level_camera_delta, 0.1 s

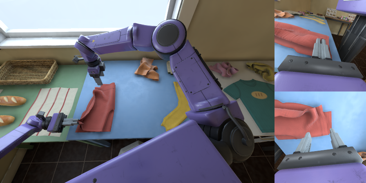R -218 471 390, -2 100 0, -5 0 100, 59. L -330 557 160, 100 4 6, 6 0 -100, 3. Base. Head -24 57. Camera 1433, 0 84 54, 100 0 0

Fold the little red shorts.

R477522500500500505498 L500500500500500500497 B500500500
